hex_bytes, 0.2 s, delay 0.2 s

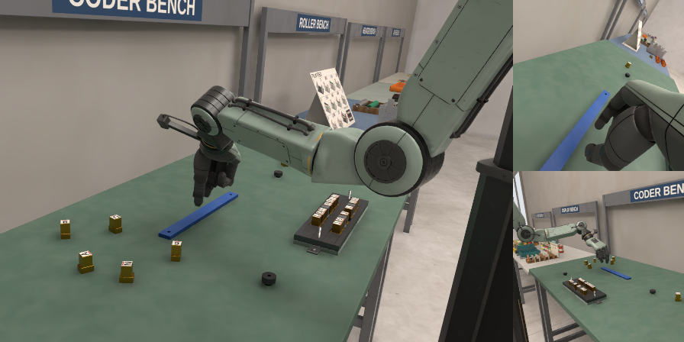R -81 384 988, -17 98 9, 27 -4 96, 15, tips 19 32 148, 20 80 150, 8 52 90, -13 48 79. Base. Camera 1323, 3 31 95, 100 -9 0

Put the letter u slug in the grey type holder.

9A876985488084D549DEF800800800800800800800800800800800800800800800
